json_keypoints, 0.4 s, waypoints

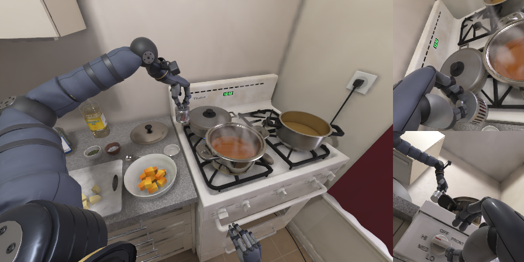R 382 48 821, 50 86 1, 1 -2 100, 35, tips 15 22 125, 23 72 125, 6 72 125, -10 40 66, -21 39 60. L 533 371 1194, 0 -1 -100, -98 20 0, 6, tips 14 -40 124, 24 -59 125, 6 -63 125, -10 -43 56, -22 -42 51. Base. Head 32 38. Camera 124 46 1474, 67 42 -61, 53 -85 0
{"right": {"points": [321.9, -56.1, 820.0, 382.0, 48.1, 793.8, 382.7, 47.1, 848.7], "thumb": [15.4, 22.0, 124.5], "index": [23.4, 71.9, 125.4], "middle": [6.3, 72.0, 125.4], "ring": [-9.8, 40.4, 66.0], "little": [-21.4, 38.7, 59.8]}, "left": {"points": [533.4, 371.7, 1314.0, 520.3, 373.5, 1194.0, 546.1, 368.4, 1194.0], "thumb": [14.5, -39.8, 123.9], "index": [23.6, -59.2, 124.9], "middle": [6.3, -62.8, 125.4], "ring": [-10.2, -42.8, 56.0], "little": [-21.8, -41.9, 50.6]}, "base": [0.0, 0.0, 0.000], "head": [0.558, 0.662]}

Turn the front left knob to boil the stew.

{"right": {"points": [321.7, -56.1, 819.9, 382.2, 47.9, 793.9, 382.3, 47.1, 848.8], "thumb": [15.5, 21.5, 124.5], "index": [23.4, 72.3, 125.3], "middle": [6.2, 72.3, 125.3], "ring": [-9.8, 40.7, 65.7], "little": [-21.3, 38.7, 59.9]}, "left": {"points": [533.2, 371.4, 1314.5, 523.3, 372.7, 1194.5, 542.9, 368.7, 1194.5], "thumb": [16.7, -59.6, 115.3], "index": [21.8, -50.9, 121.9], "middle": [5.9, -52.4, 120.5], "ring": [-10.3, -43.1, 55.9], "little": [-20.9, -40.4, 51.7]}, "base": [0.4, 0.0, -0.001]}
